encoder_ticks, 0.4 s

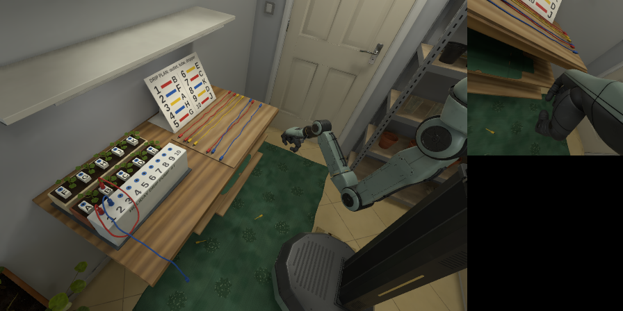R joints 43 5 110 7 -79 -12, 490 -320 754, -1 -1 -100, 86 -50 0, 13, tips 22 34 129, 23 79 131, 8 52 89, -13 48 80. Torso joints 561. Base. Camera 397 675 1613, 27 -64 -72, -88 -47 9
2534,2110,3295,2127,1153,1914,13,22,34,129,23,79,131,8,52,89,-13,48,80,561,0,0,2048

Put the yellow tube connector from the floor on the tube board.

2510,2068,3148,2091,1348,1971,13,22,33,129,23,79,130,8,52,90,-13,49,79,561,0,0,2048
